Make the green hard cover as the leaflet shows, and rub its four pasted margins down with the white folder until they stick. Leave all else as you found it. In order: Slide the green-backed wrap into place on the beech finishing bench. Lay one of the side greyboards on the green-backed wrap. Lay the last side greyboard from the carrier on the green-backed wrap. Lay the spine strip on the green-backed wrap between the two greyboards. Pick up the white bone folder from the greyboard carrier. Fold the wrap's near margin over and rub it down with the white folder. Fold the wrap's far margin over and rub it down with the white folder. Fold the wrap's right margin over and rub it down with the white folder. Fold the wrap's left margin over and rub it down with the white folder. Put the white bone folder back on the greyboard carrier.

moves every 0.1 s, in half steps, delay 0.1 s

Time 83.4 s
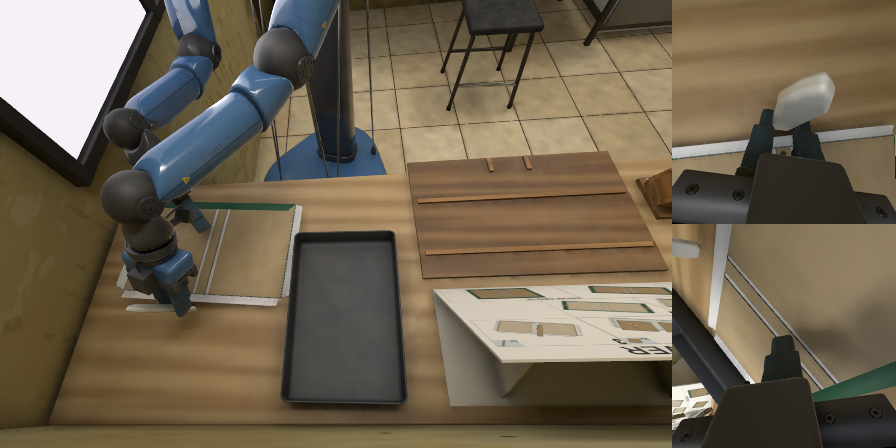C561 R420648332539574446451567556000e407618439 L418639287486591460406500533023e472585376

R574500543477520481500
R574502543477520481500
R569502542479518481500
R565500538481516483500
R543500528486512488500
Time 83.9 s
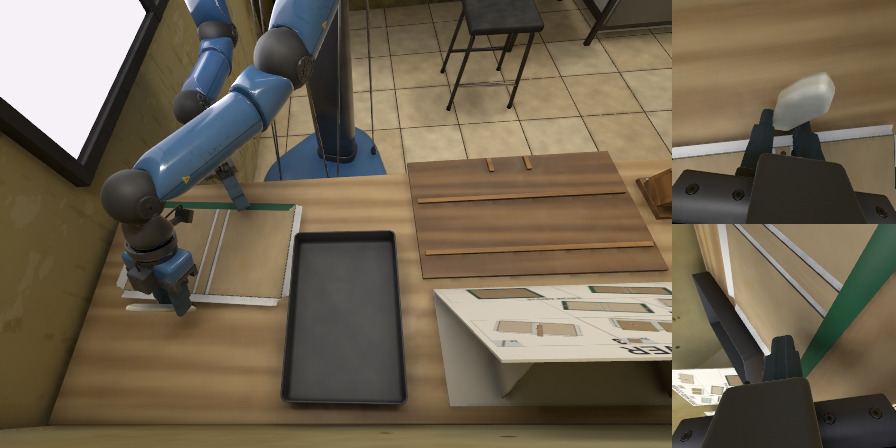C561 R440648344538555425474584548000e412624465 L418639287486591460406500533023e472585376

R516498512
hold
hold
R502510500 L500510502
R502518502 L501518504
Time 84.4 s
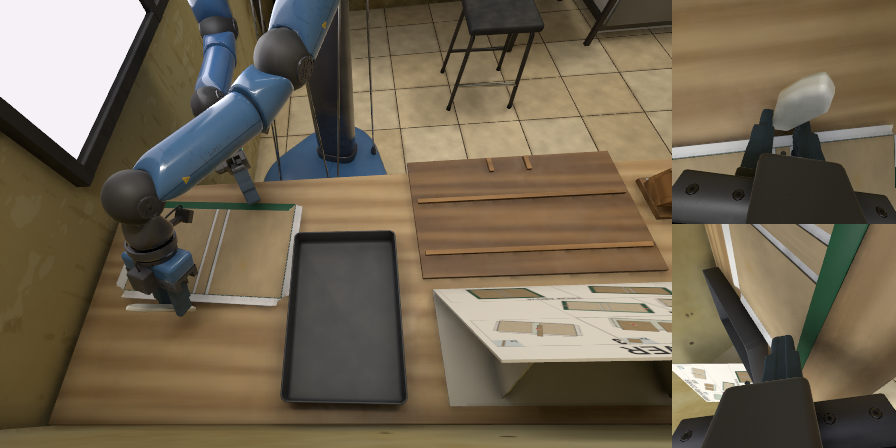C561 R443648346537550422479587545000e411624472 L417639287486591460406500534023e472585376

R502518502 L501518504
R500516500 L500512502
R500514500 L501508506
R500512500 L500502510
L500500510
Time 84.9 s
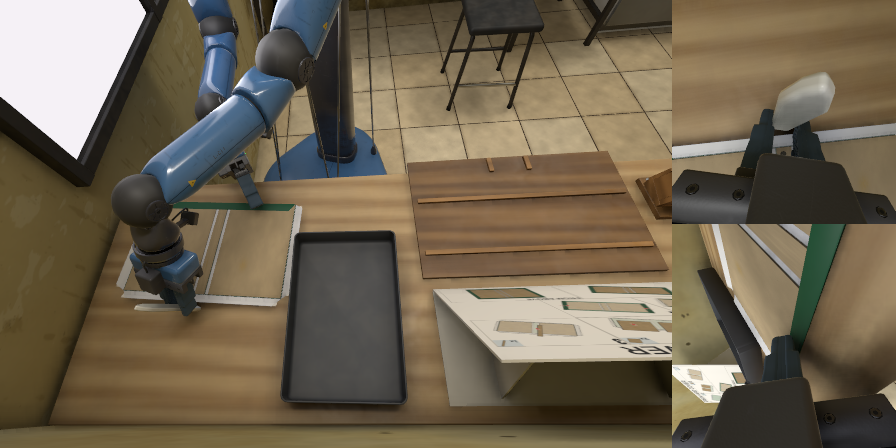C561 R444652346538549421479587544000e411624472 L418643289486591460406500533023e472586377

L501500508
L501500508
L501494506502500500500
L501492506
L501490508
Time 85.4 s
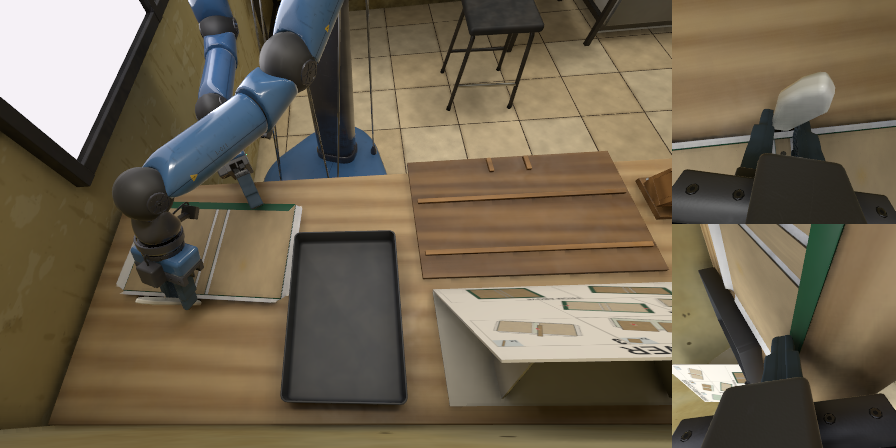C561 R444652346538548421479587544000e411624472 L418642291486591460406500533023e473589379

L500492510
L500494512
L502496514
L502498514
L502502512
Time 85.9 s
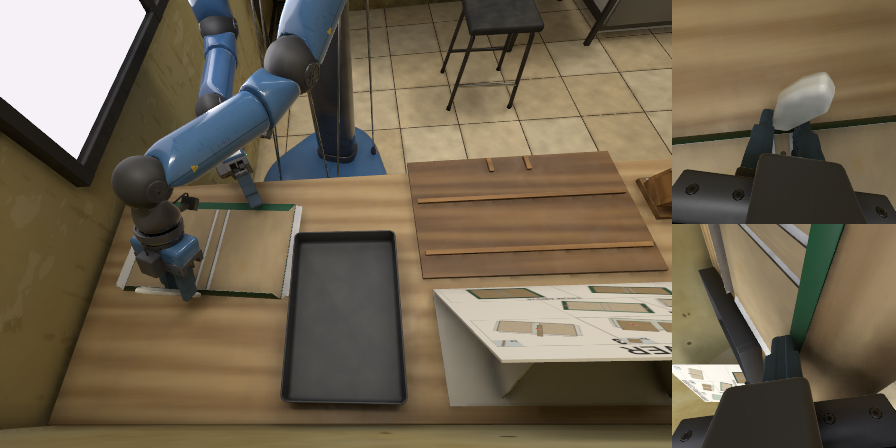C561 R444652346538548421479587544000e411624472 L418640295486591460406500533023e474593382

L500504510
L499508508
L501510506
L501510504
L500510502
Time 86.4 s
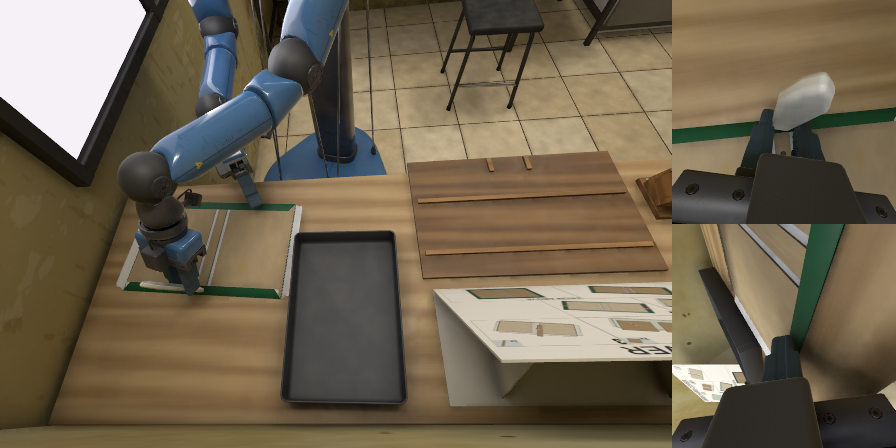C561 R444652346538548421479587544000e411624472 L418641297486591460406500533023e474595384

L500512500
L504512499500498500500
L522514500492490503500
L545512501486480504500
L559512503484476503500
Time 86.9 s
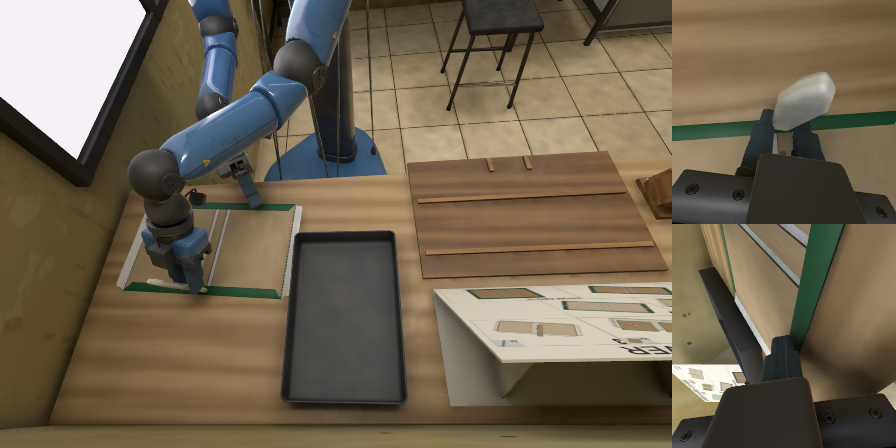C561 R444652346538548421479588543000e411624472 L422642298487587453404499526023e478600388

L561512500482476501500
L559512501482476501500
L557512503484478501500
L555512503484476501500
L555512503484476499500
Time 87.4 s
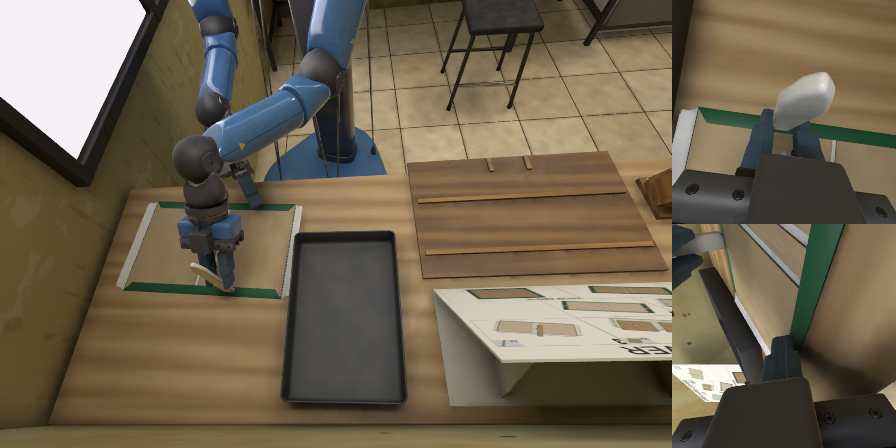C561 R444652346538548421479588544000e411624472 L437642299496577436400499505023e486611399

L555512501483476497500
L553512502483476497500
L553514502483476497500
L549514502485478496500
L533514501493486497500
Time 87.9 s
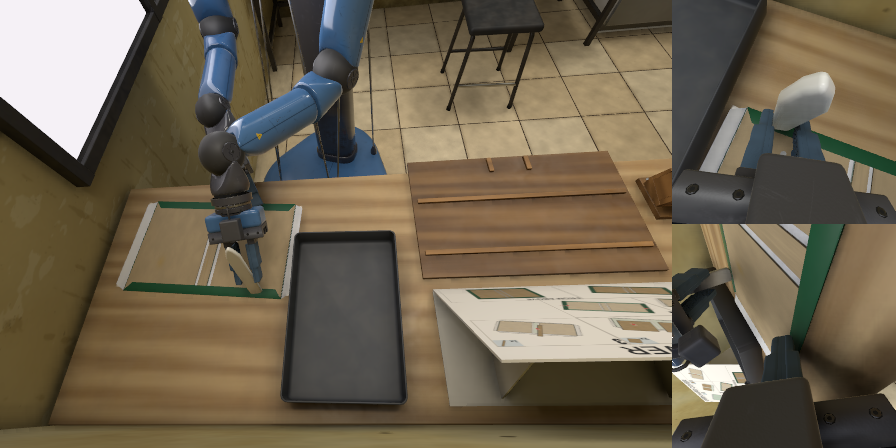C561 R444652346538548421479588543000e411624472 L449642300510565424401499486023e491615406

L514512500500494498500
hold
hold
L524514500495488497500
L538514500491482495500
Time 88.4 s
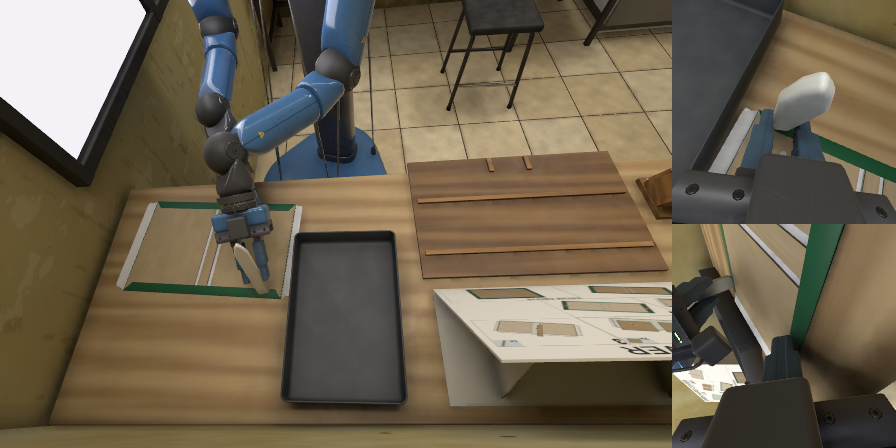C561 R444652346538548421479588544000e411624472 L452642300515562423402499481023e492616408

L510514498502498498500
L473512496516514501500
L453512495525522504500
L446512494525526504500
L445512497525526504500
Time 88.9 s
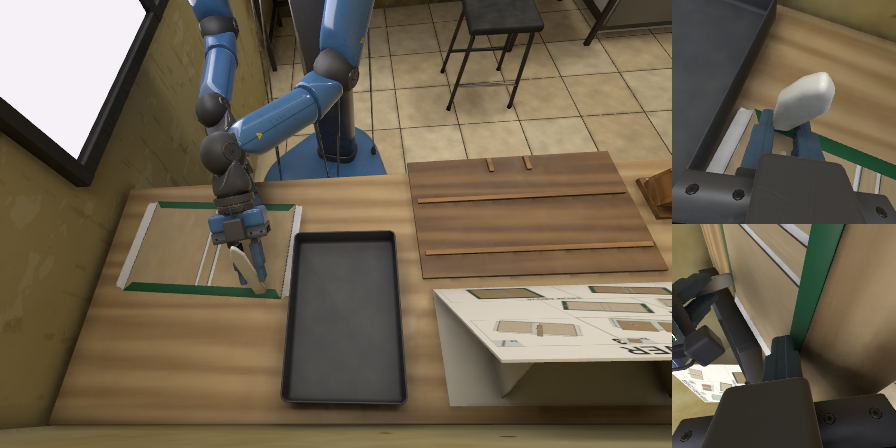C561 R444652346537548421479587544000e411624472 L449642300510566426401501487023e491615406

L445512497525526502500
L444512495524526500500
L444512495524524500500
L442512495524524498500
L441514497524526498500
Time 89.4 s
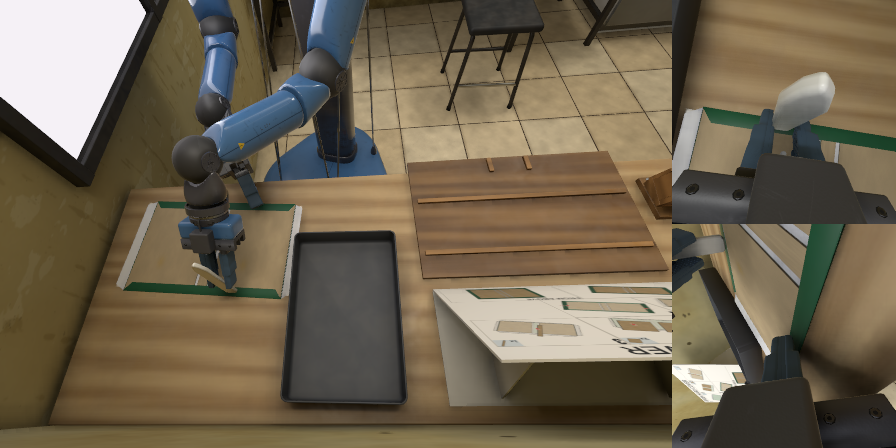C561 R444652346537548421479587544000e411624472 L432642298494581442401501512023e483607395

L441514497526526496500
L441514499524526496500
L438514502514526498500
L436514506504524501500
L437512512493522505500
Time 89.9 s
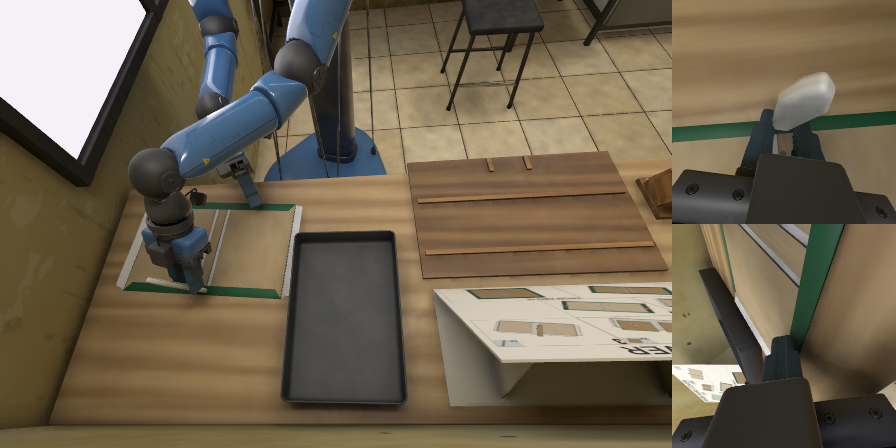C561 R444652346537548421479587544000e411624472 L418642298485588456406501533023e476598387

L437512514483522509500
L438512516480522511500
L440512516480522513500
L440512516482522513500
L439512514482522513500
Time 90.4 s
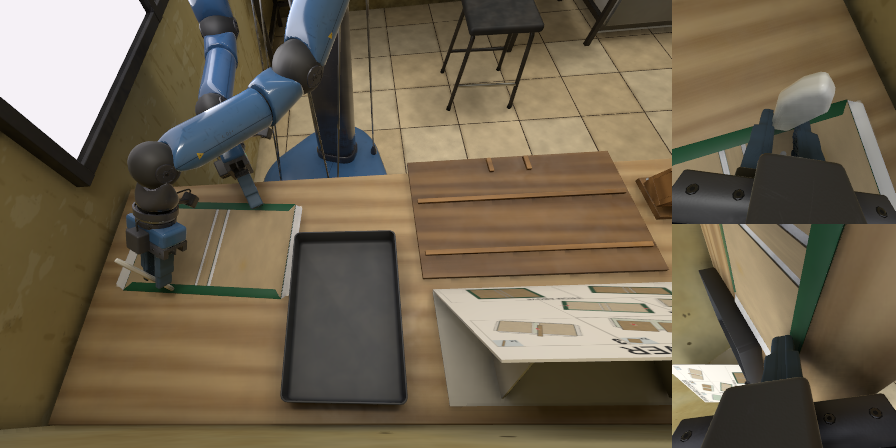C561 R444652346537548421479587544000e411624472 L400642302466576444415500553023e474601393

L439514514482522513500
L441514511482520515500
L441516511484522517500
L451516512488520512500
L490514504500504502500
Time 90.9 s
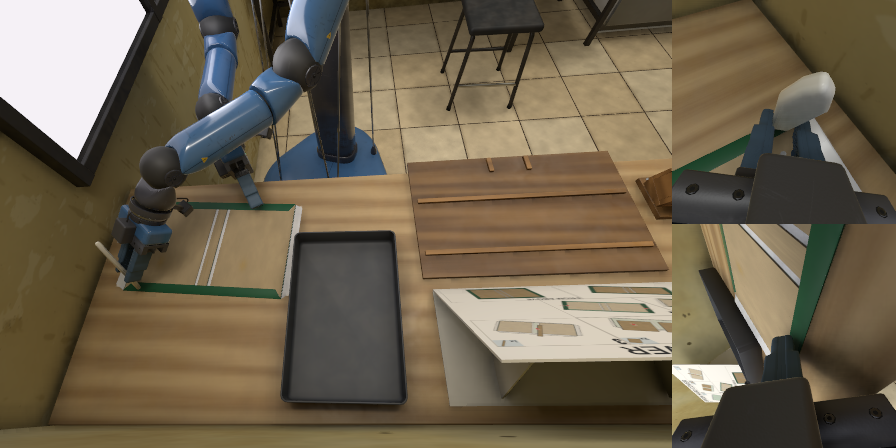C561 R444652346537548421479587544000e411624472 L385642305446560440426500567023e473603396

L529514493513490490500
L553512488520482483500
L559512487521480482500
L559512487521480482500
L559512487521480482500
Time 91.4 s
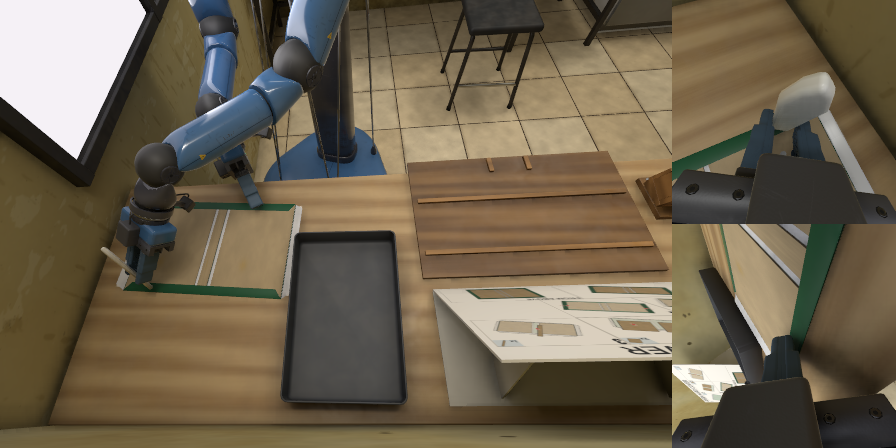C561 R444652346537548421479588544000e411624472 L395642303460572443418500557023e474602394

L559512487522480484500
L560512484522480486500
L560512484522480486500
L563514486522480486500
L563514486524480488500
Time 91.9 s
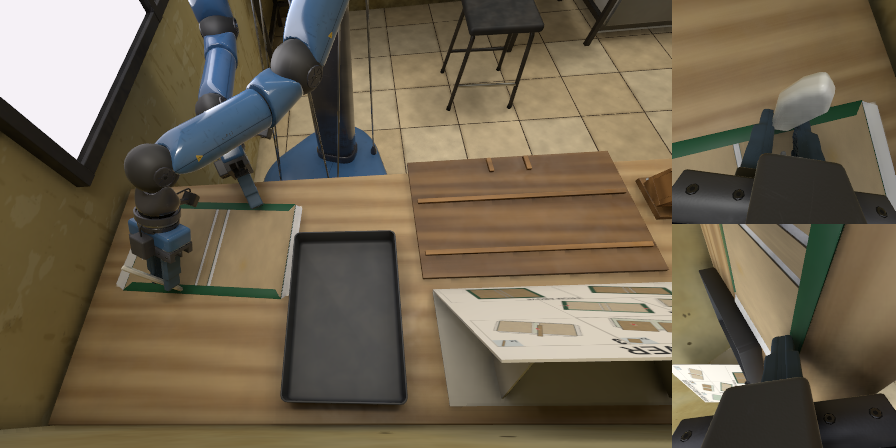C561 R444652346538548421479588544000e411624472 L409642300476584451410499543023e474599390

L559514487522480488500
L539514492515488492500
hold
hold
hold
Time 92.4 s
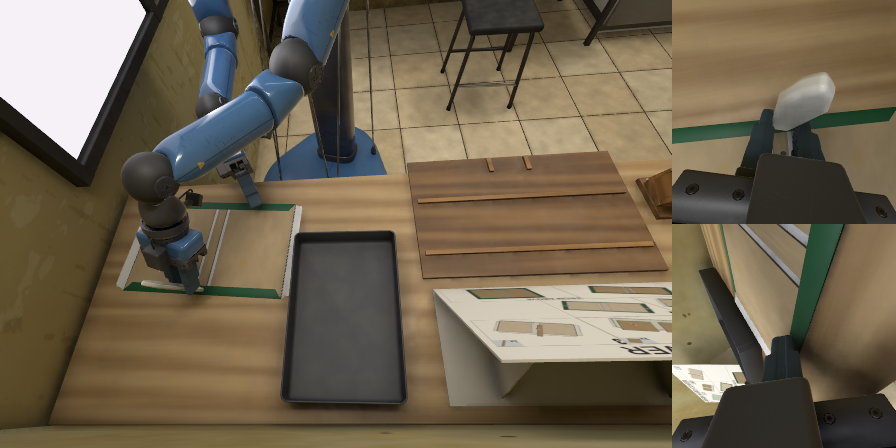C561 R444652346538548421479588544000e411624472 L418642298485590459406499533023e475596385

L502492500502502498500
L496472503502508498500
L472456513498518502500
L448456531496528503500
L434472541496532503500
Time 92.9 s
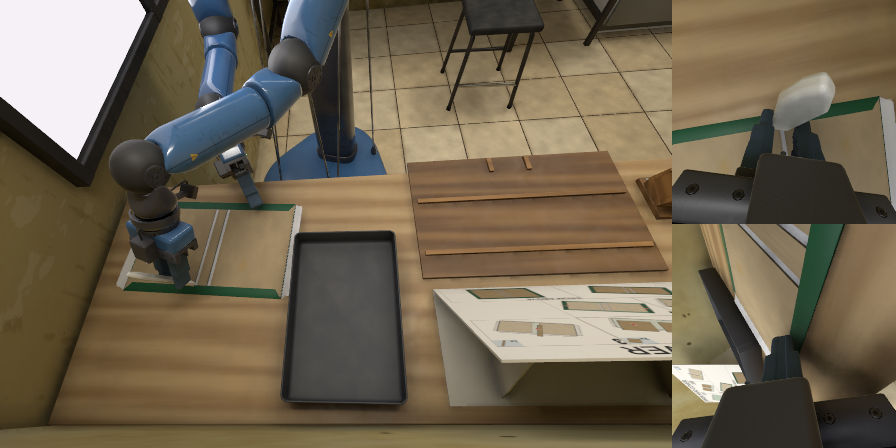C561 R444652346538549421479587544000e411624472 L412634301480590461411500545023e473596386

L424486546497534505500
L420496547497534505500
L421500549497534505500
L423500549497534505500
L425502548497534505500
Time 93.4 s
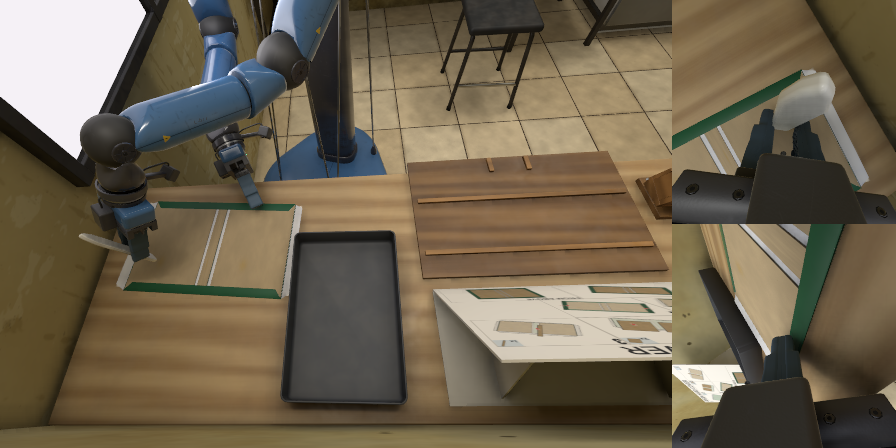C561 R444652346538548421479587544000e411624472 L391633315465588467430499572023e467595390

L425506548497534505500
L425514548497532505500
L434524543497530505500
L447530535496528503500
L471522519498516502500
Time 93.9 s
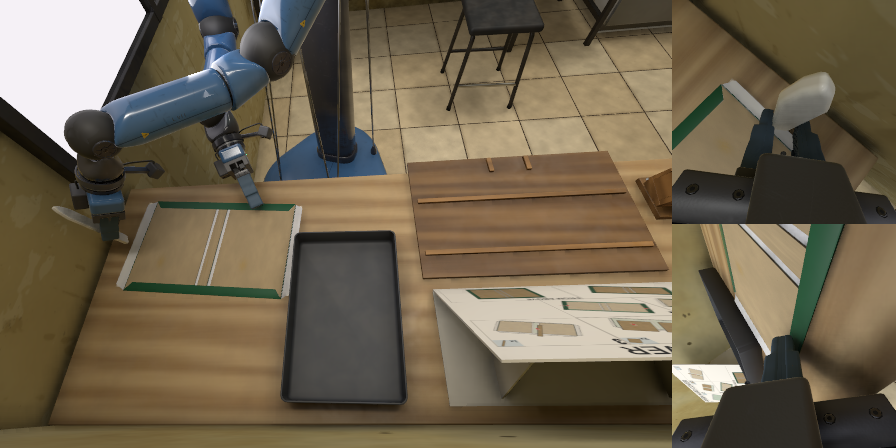C561 R444652346538548421479587544000e411624472 L372637327454585476455500589023e460591392

hold
L502502500
L502502500500500500500
hold
L500500498
L499500496
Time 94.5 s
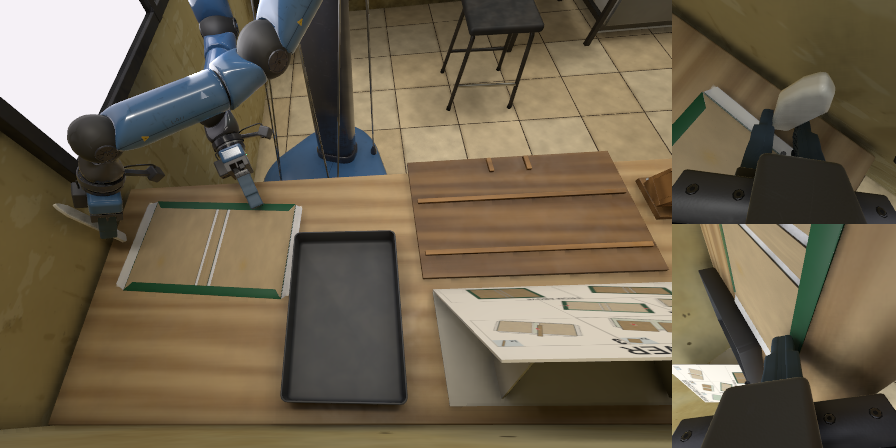C561 R444652346538548421479587544000e411624472 L371638328453585477456500590023e460591392

L499500496
hold
L500500498
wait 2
L500510498
L502520498
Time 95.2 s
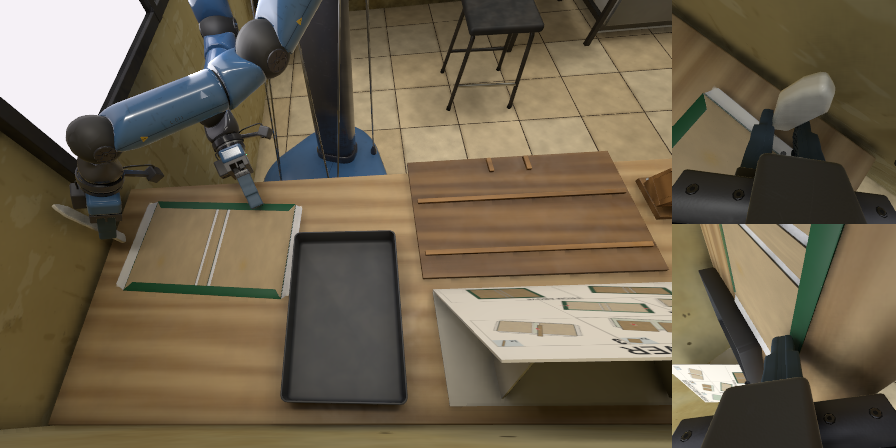C561 R444652346538548421479587544000e411624472 L370639328453585477456500590023e460590392

L502520498
L502516498
L502508498502502498500
L504504497503502493500
L504502497504500489500
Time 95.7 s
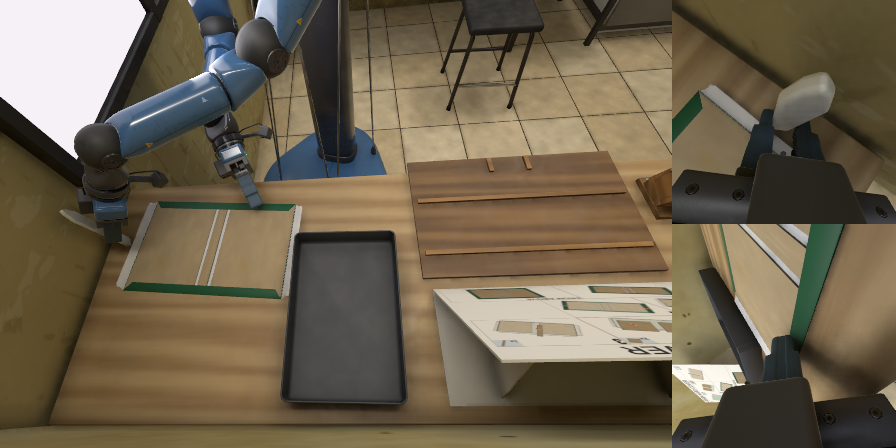C561 R444652346538548421479587544000e411624472 L371643327454586478457500590023e459589391

L504500497506500489500
L506498497506500489500
L508498497504500489500
L514496496
L518496497
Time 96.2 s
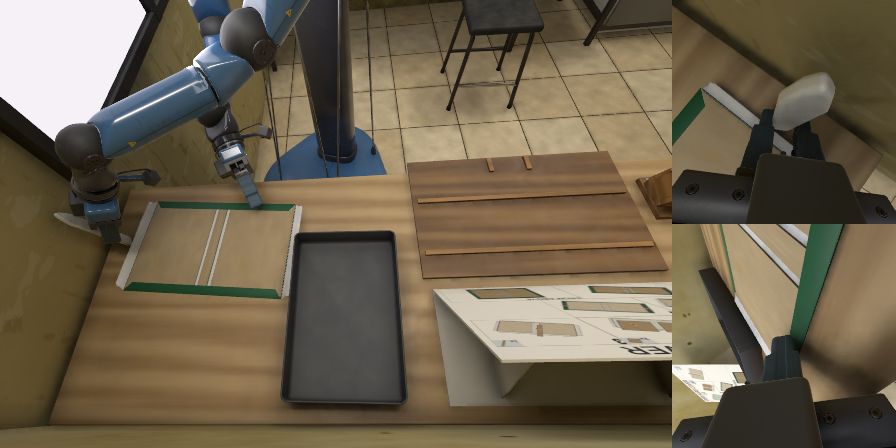C561 R444652346538548421479588544000e411624472 L371642327460590482457500590023e456583389

L516494497
L514492498
L516494497
L518500497
L514502498
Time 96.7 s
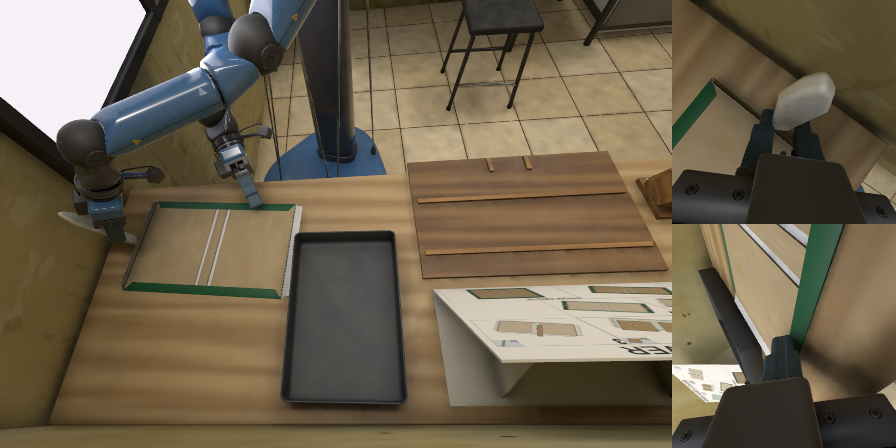C561 R444652346538548421479587544000e411624472 L376640327462591482457500590023e459587389

L512504498
L510506498
L508508497
L506512497
L504512499
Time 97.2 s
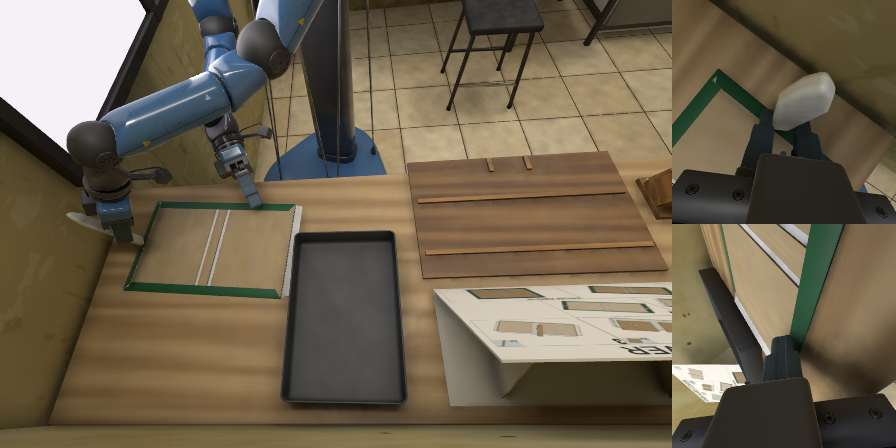C561 R444652346538548421479587544000e411624472 L379641326462591482457500590023e461589390

L502512500
L501514504
L503514532502506498500
L506514564502512498500
L506514578502514498500
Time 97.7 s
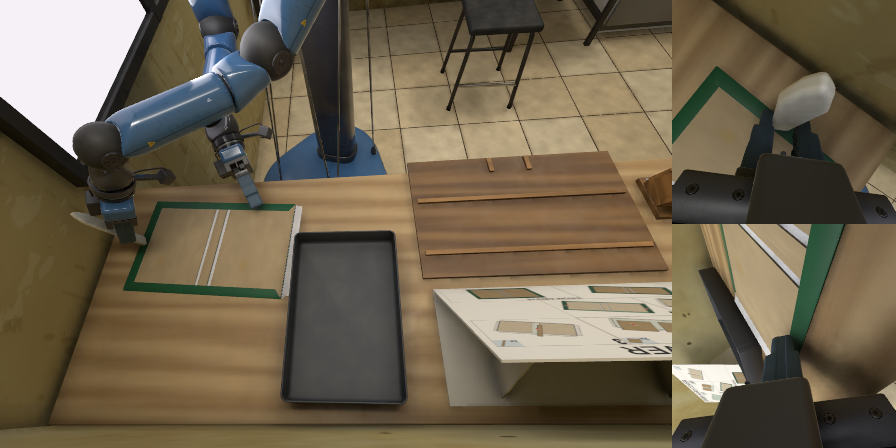C561 R444652346538548421479587544000e411624472 L379642330461590482460501591023e464595394

L505514580504516497500
L506514578504516497500
L504514566504514497500
L502514510504502497500
L496514450504490497500
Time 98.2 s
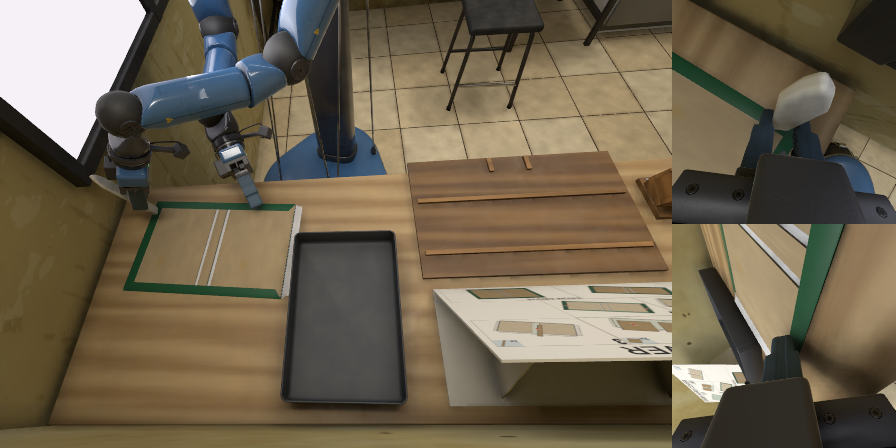C561 R444652346538548421479587544000e411624472 L381642348459590486471501596023e468603403

L494514414502484500500
L495514408500482500500
L499514415496484503500
L502512425493484509500
L504512437491486518500
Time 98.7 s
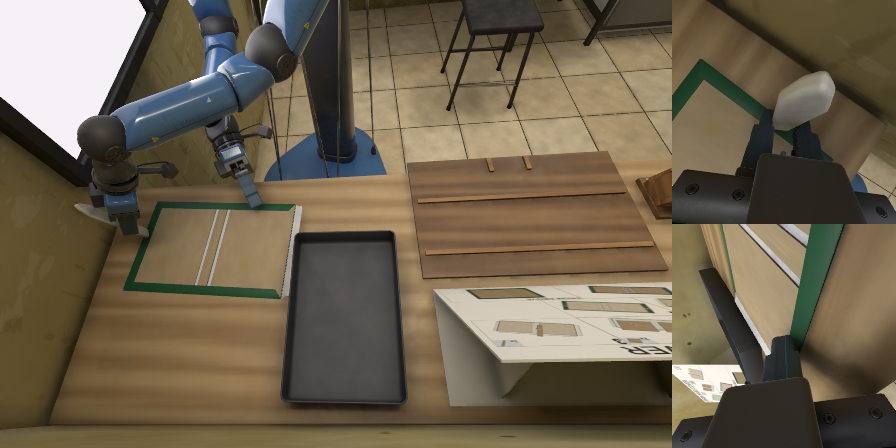C561 R444652346537548421479588544000e411624472 L379642328459589482458500591023e463592391

L508512446485488523500
L511512452484490525500
L509514454486490527500
L507514454486488525500
L509514454483488523500
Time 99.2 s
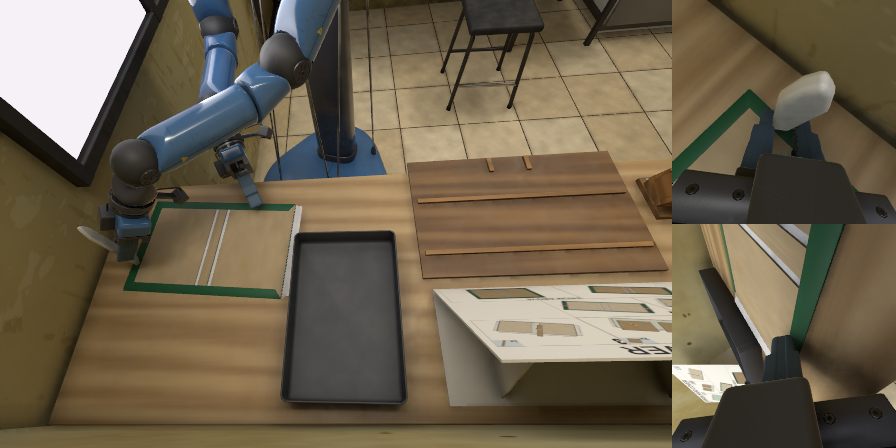C561 R444652346537548421479587544000e411624472 L381642314442574466448499586023e471599392

L507516454484490525500
L506516461487490520500
L502514489498496502500
L499514520510504484500
L496512537516510475500
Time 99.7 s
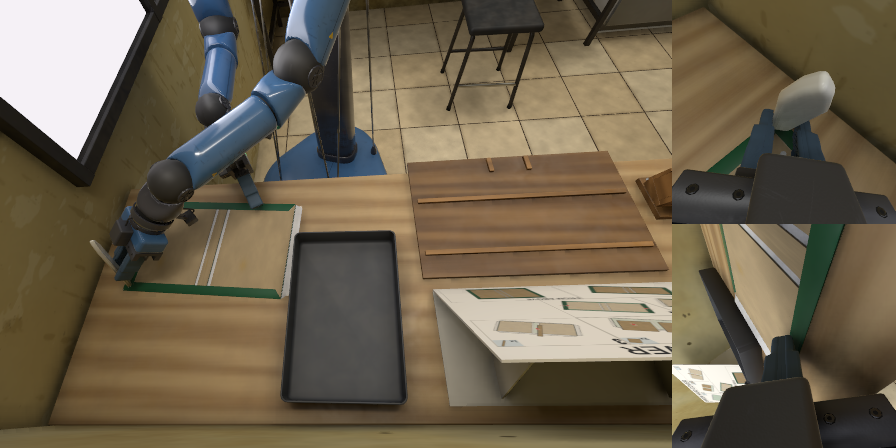C561 R444652346537548421479587544000e411624472 L382642307435561455443500582023e473601392

L494512541518510473500
L494512541518510473500
L494512541518510473500
L494512541516510473500
L495514543516510473500
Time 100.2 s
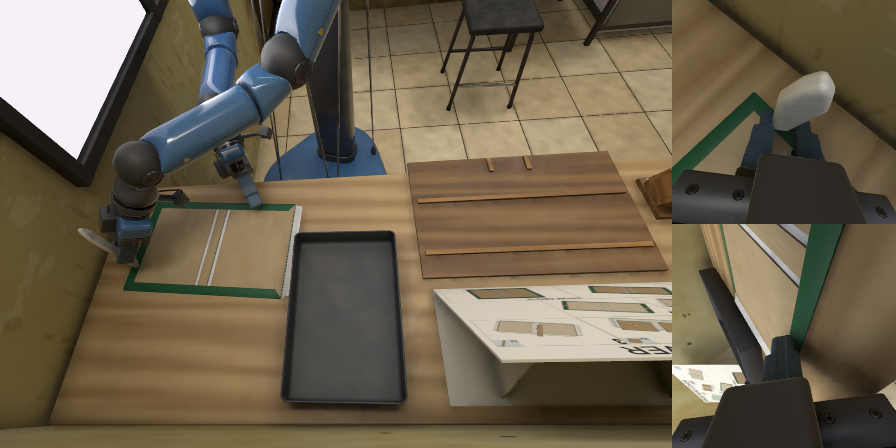C561 R444652346537548421479587544000e411624472 L380642316446578468450501586023e468596391

L495514543516510473500
L496514541514508475500
L498514529510506484500
hold
hold
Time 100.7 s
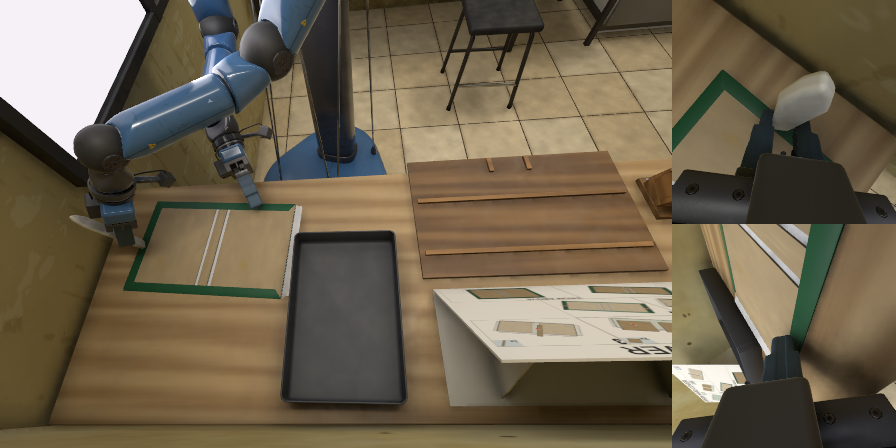C561 R444652346537548421479588544000e411624472 L379642326461590480457501590023e461590390

L502514502504500497500
hold
hold
L505490503502500500500
L511468504502502502500
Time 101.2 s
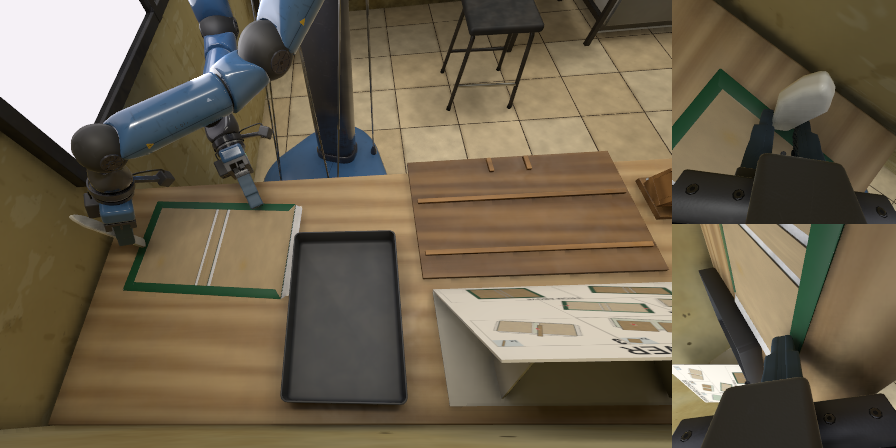C561 R444652346537548421479587544000e411624472 L379642326461590481457501590023e461590390

L535452503499504508500
L568458507496506513500
L591476512496508513500
L599488513496508513500
L601496512496508515500
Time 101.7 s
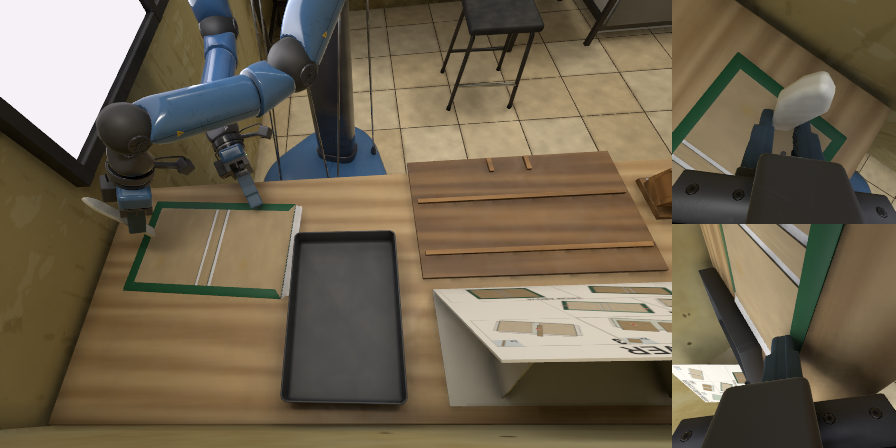C561 R444652346538548421479587544000e411624472 L396632328453586481461499592023e478606397

L603500512496508515500
L603500512496508515500
L603500512496508515500
L603500512496508515500
L603498512496508515500
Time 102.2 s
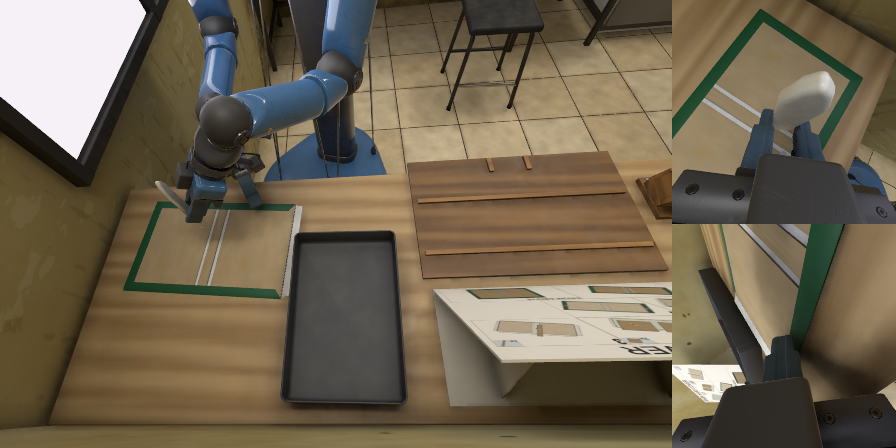C561 R444652346538549421479587544000e411624472 L424632332440577481468498595023e498617408

L603498512496508513500
L603500512496508513500
L603500512494508515500
L601502512494508515500
L601508512496506515500
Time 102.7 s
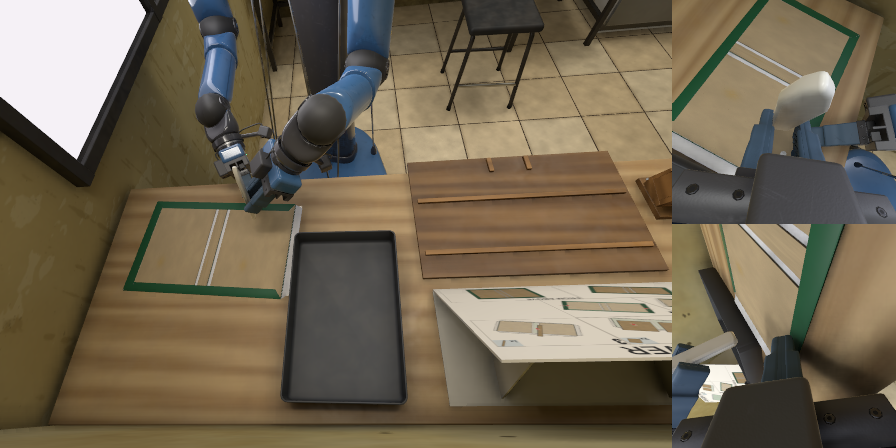C561 R444652346538549421479587544000e411624472 L450631336429569482475499597023e509621417

L599518513496506515500
L582534509496508513500
L562546506498506511500
L533532505499504506500
L510512500
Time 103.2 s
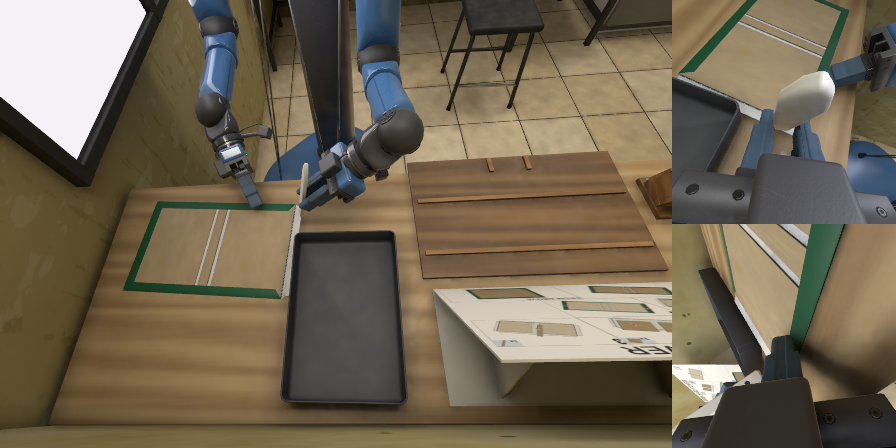C561 R444652346538549421479587544000e411624472 L474637339420558485481500598023e515623425

L502502498
hold
hold
hold
L498510500
L498520500
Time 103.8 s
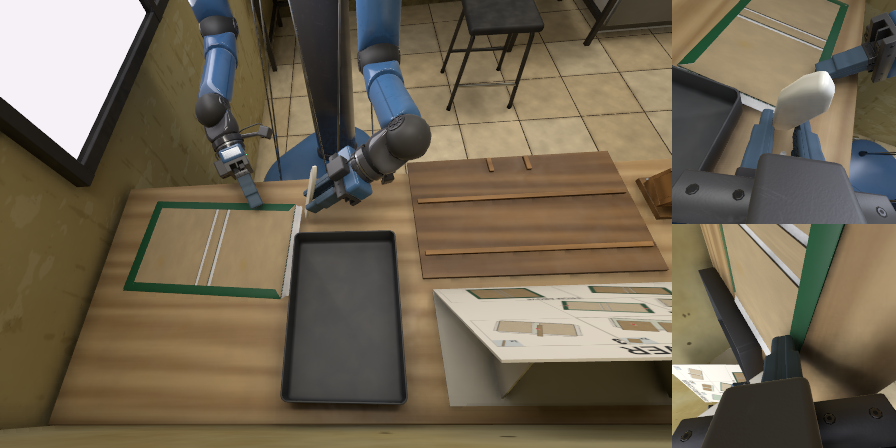C561 R444652346538548421479587544000e411624472 L475640339420558485482500598023e515623426

L498520500
L498514500
L494508499
L490504500
L490502500
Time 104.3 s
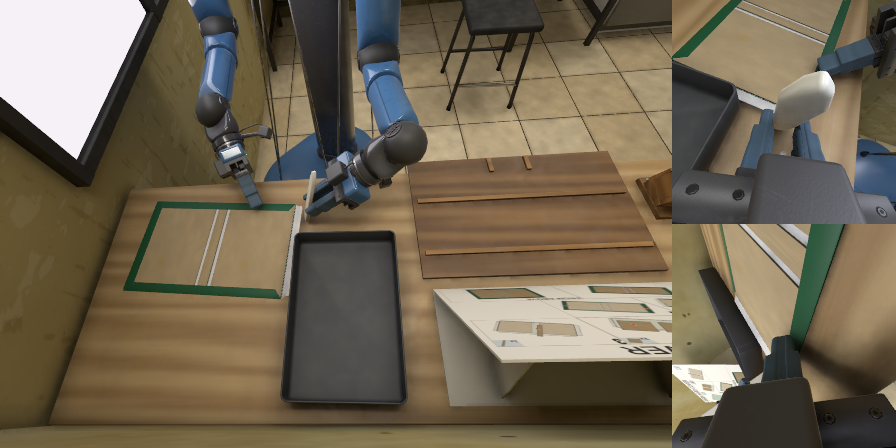C561 R444652346538548421479587544000e411624472 L474643340420557485482500598023e515623427

L490500500
L492498499
L490496500
L488494500
L486492500
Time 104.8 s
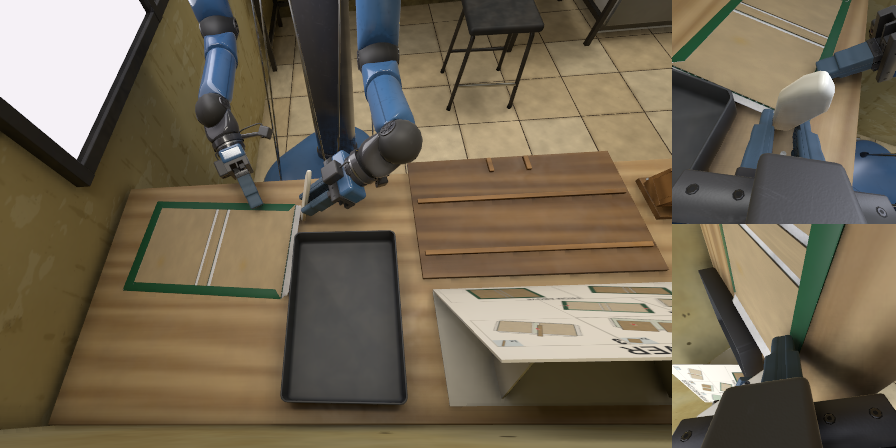C561 R444652346538549421479587544000e411624472 L471642340420558485482500598023e515623427

L488490500
L488492500
L486494498
L484498499
L486502500
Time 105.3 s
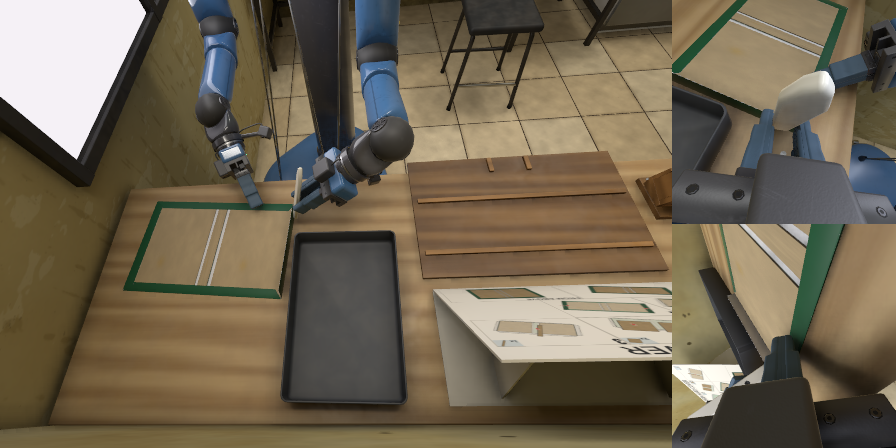C561 R444652346538548421479587544000e411624472 L467640340420558485482500598023e514623427

L490504500
L492506499
L492510499
L494512501
L496510501
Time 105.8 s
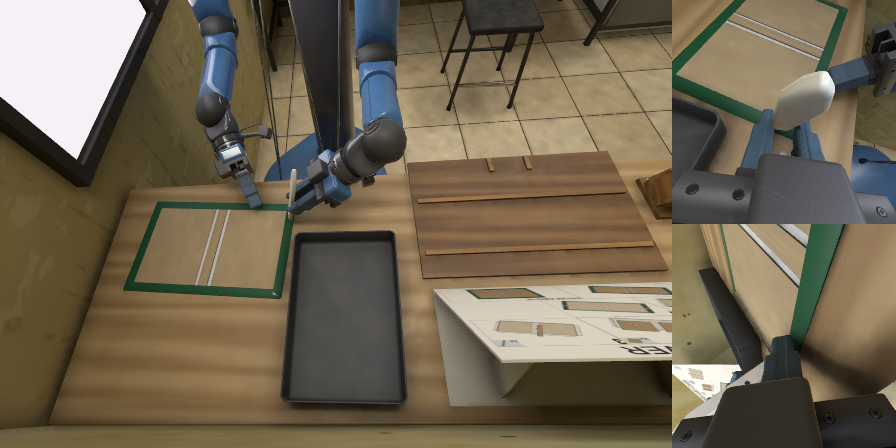C561 R444652346538548421479587544000e411624472 L465642340420558485482500598023e514623427

L498510500
L498514498502500498500
L494514489504506487500
L488512478504512473500
L485512472503514467500
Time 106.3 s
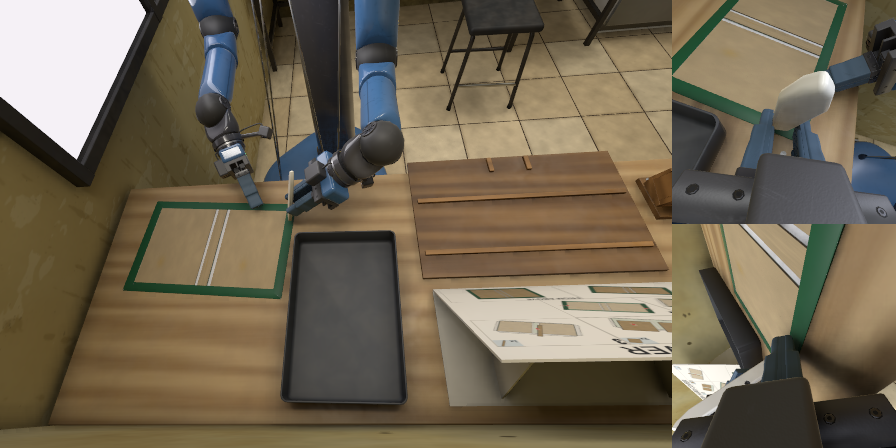C561 R444652346537548421479588543000e411623472 L464642339422561488485500599023e514623425

L485512472503514467500
L486514474503514467500
L486514474501514467500
L486514474501514467500
L486514474499512470500
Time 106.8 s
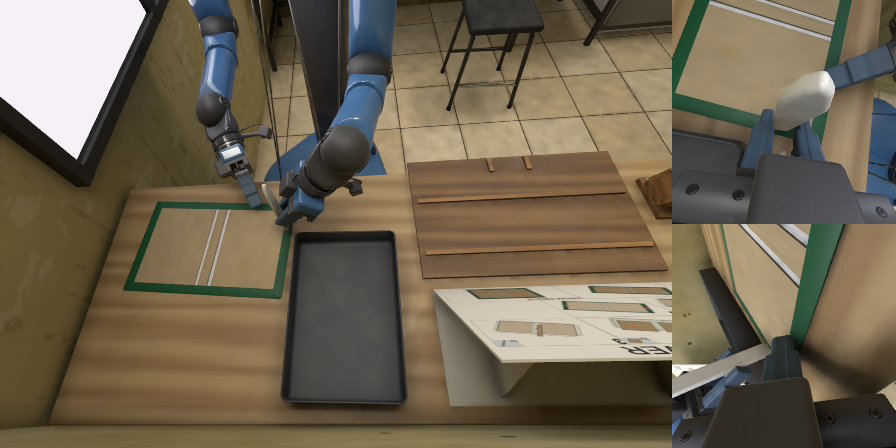C561 R444652346537548421479588543000e411624472 L460642333442581500500500600023e509619409

L488514465498510474500
L489514453499510478500
L492514435
L493514418
L494514410
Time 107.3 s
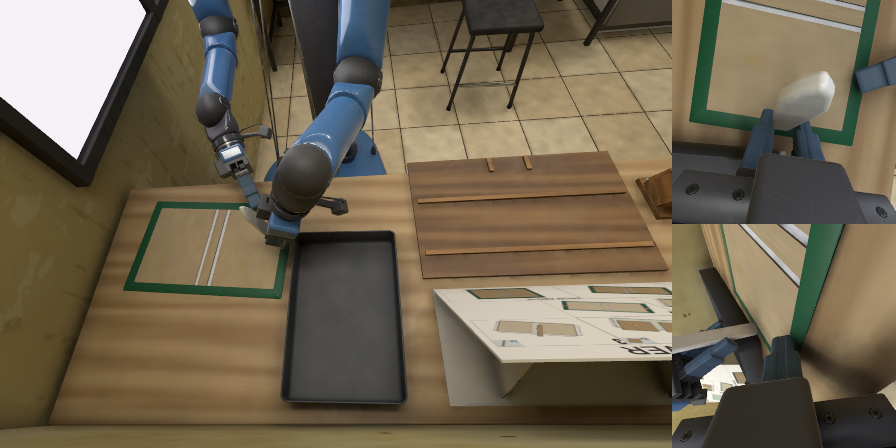C561 R444652346537548421479588543000e411624472 L457642318457590504508499600023e502610390

L493514408
L496514410
L496514422
L501514482
L506514548
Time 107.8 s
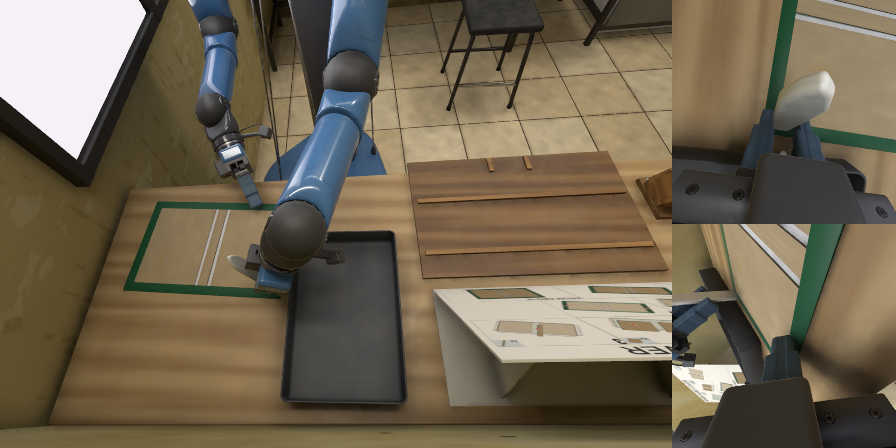C561 R444652346538548421479588544000e411624472 L456642300457590503508500600023e499598375

L507514582
L506514588504500497500
L506514586
L507514584
L510514573505498505500
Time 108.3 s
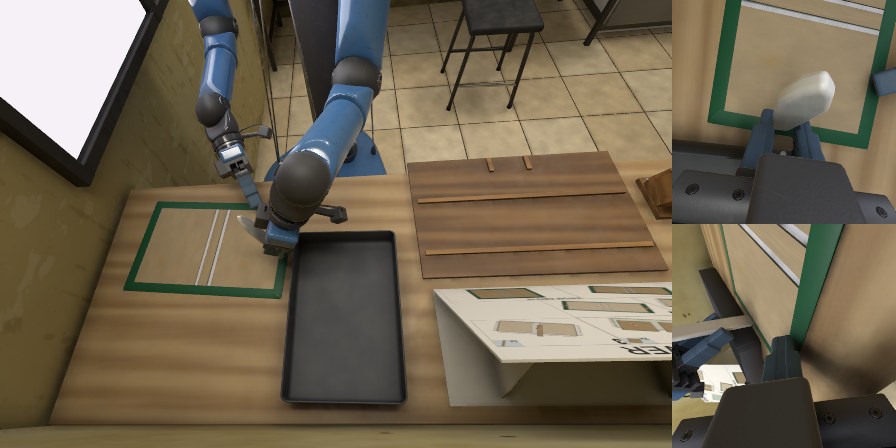C561 R444652346538548421479588544000e411624472 L457642320457590501507502600023e502610391

L510512561506496511500
L511512543505492519500
L512512526504488526500
L514514522504486526500
L514514524502486526500
